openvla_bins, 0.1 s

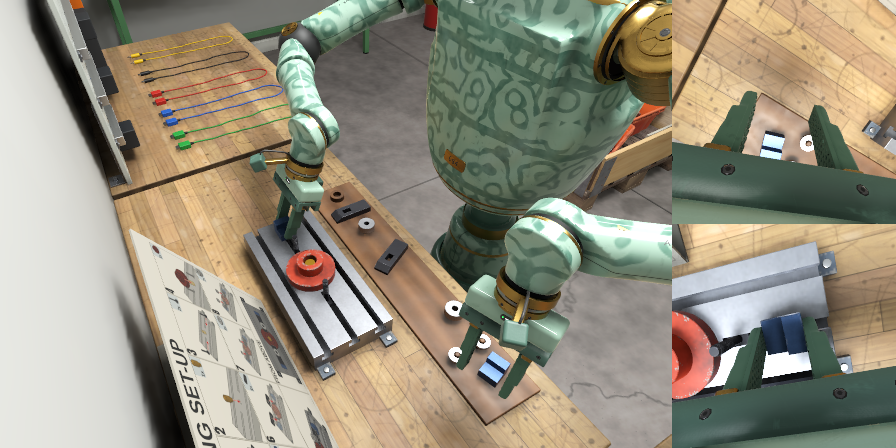R -99 4 907, -29 80 52, -48 -59 65, 35. L 196 195 600, -18 85 49, -75 -44 50, 51. Base. Camera 688, -3 -72 -69

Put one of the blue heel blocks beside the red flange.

128 129 128 128 128 128 1 128 128 128 128 128 128 118 128 128 128
